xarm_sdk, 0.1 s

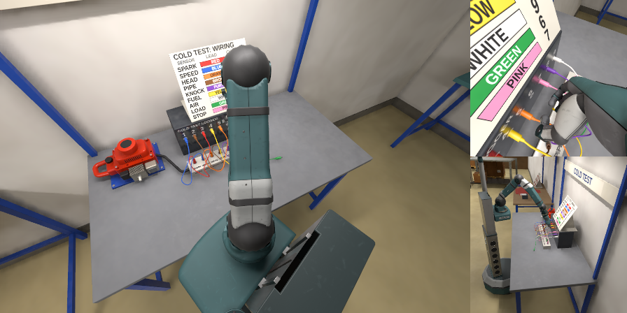R 506 -347 182, 53 32 -79, -26 -82 -51, 12, tips 18 27 107, 17 67 107, 6 43 72. Base. Head -46 54. Camera -9 121 849, 42 -42 -80, -71 -70 0
arm.set_servo_cartesian([505.5, -347.3, 181.7, -146.8, -20.1, -30.6])
arm.set_gripper_position(109)
arm.move_thumb(17.5, 27.5, 106.6)
arm.move_index(17.3, 66.8, 107.2)
arm.move_middle(6.3, 42.8, 71.8)
base.move(0.0, 0.0, 0.0)
head.move(-45.5, 53.6)

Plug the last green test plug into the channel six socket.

arm.set_servo_cartesian([474.1, -369.3, 184.4, -152.7, -21.0, -20.0])
arm.set_gripper_position(111)
arm.move_thumb(17.1, 26.7, 106.2)
arm.move_index(17.1, 67.0, 107.1)
arm.move_middle(6.2, 43.6, 73.7)
base.move(0.1, 0.0, 0.0)
